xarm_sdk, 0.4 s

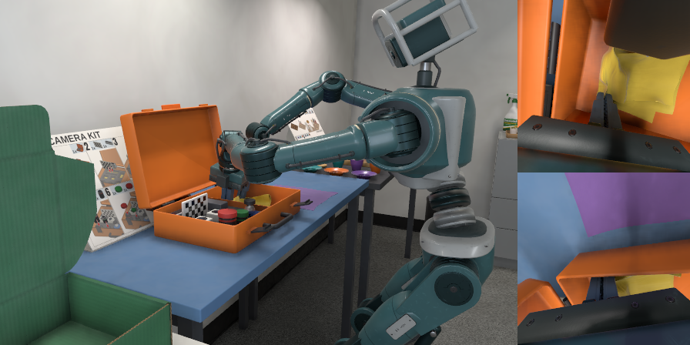R 558 32 33, 21 11 -97, -98 0 -22, 2. L 555 131 26, 18 -15 -97, -98 1 -18, 3. Base. Camera -136 1273 417, 44 -87 -21, -89 -46 1
right.set_servo_cartesian([558.2, 32.1, 33.1, -167.5, 6.2, -88.5])
right.set_gripper_position(17)
left.set_servo_cartesian([554.7, 130.7, 26.1, -169.4, -8.4, -92.0])
left.set_gripper_position(22)
base.move(0.0, 0.0, 0.0)

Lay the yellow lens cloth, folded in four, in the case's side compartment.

right.set_servo_cartesian([559.9, 32.5, 32.8, -167.1, 6.1, -88.5])
right.set_gripper_position(29)
left.set_servo_cartesian([556.5, 131.2, 26.2, -168.8, -8.2, -92.1])
left.set_gripper_position(30)
base.move(0.0, -0.1, 0.0)
